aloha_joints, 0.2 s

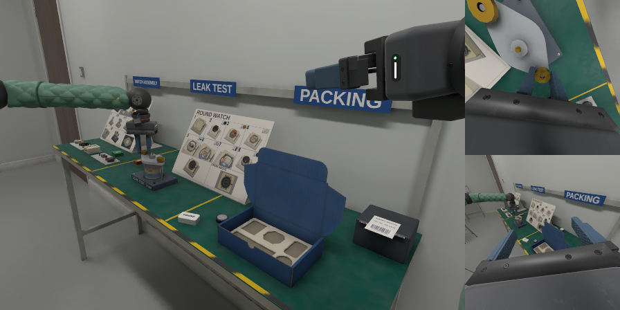R joints 28 35 34 125 -79 89 -22, 581 -452 436, 58 81 -11, 81 -56 15, 110. L joints 90 63 -92 104 -91 88 -99, 759 407 114, -1 0 -100, -64 77 1, 29. Torso joints 600. Base. Camera 255 -556 438, 69 65 -31, 69 -73 1
[1.570, 1.094, -1.611, 1.809, -1.582, 1.532, -1.733, 0.26, 0.496, 0.615, 0.591, 2.181, -1.374, 1.558, -0.386, 1.00, 0.600, 0.000, 0.000, 0.000]

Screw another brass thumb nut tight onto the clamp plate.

[1.568, 1.096, -1.608, 1.815, -1.594, 1.531, -2.243, 0.15, 0.495, 0.614, 0.592, 2.182, -1.374, 1.558, -0.387, 1.00, 0.601, 0.000, 0.000, 0.000]
